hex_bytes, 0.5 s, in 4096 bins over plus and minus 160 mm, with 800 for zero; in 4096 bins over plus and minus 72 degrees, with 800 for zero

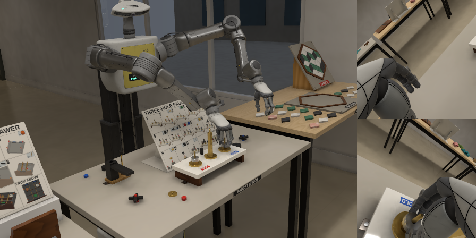R 178 624 1561, 0 100 0, 51 0 -86, 25, tips 15 26 134, 26 69 135, 8 67 134, -11 44 64. L 406 545 1790, 0 100 0, -46 0 89, 61, tips 12 -12 134, 25 -90 135, 7 -90 135, -11 -43 71. Base. Camera 717, -2 30 95, 100 6 0

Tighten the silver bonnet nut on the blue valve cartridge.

8018037FE7F8801AB0E738008008008008008007FF80F80F7FF80E7DC7F8800804800800800690800800800800800800800800800800800800800801800
